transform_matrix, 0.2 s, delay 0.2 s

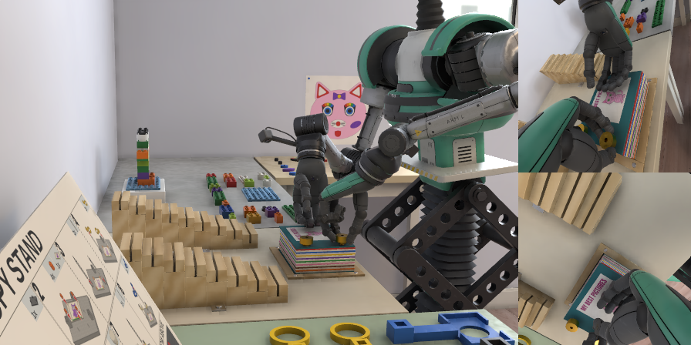R 365 156 94, 14 93 -35, 0 -35 -94, 14, tips 15 32 124, 21 61 125, 4 62 125, -13 62 121, -28 64 110. L 315 252 74, 1 0 -100, -69 73 -1, 16, tips 14 -32 124, 24 -63 126, 6 -63 125, -10 -40 63, -21 -39 57. Base. Camera 663 1334 391, -17 -97 -17, -99 17 1
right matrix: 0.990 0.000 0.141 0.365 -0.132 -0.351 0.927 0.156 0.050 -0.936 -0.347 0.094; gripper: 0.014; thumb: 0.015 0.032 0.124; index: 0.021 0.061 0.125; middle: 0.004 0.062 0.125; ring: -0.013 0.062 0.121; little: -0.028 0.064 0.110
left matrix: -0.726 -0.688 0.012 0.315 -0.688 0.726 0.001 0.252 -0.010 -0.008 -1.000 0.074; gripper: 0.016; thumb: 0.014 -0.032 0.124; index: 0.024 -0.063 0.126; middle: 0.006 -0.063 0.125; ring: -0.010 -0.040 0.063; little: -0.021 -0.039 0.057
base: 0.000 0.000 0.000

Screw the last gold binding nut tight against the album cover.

right matrix: 0.990 0.000 0.141 0.365 -0.133 -0.344 0.929 0.156 0.048 -0.939 -0.341 0.090; gripper: 0.018; thumb: 0.015 0.033 0.124; index: 0.021 0.062 0.125; middle: 0.003 0.069 0.127
left matrix: -0.969 -0.247 0.007 0.315 -0.247 0.969 0.001 0.253 -0.007 -0.001 -1.000 0.074; gripper: 0.002; thumb: 0.018 -0.060 0.112; index: 0.021 -0.046 0.120; middle: 0.006 -0.049 0.119; ring: -0.010 -0.040 0.059; little: -0.021 -0.040 0.054
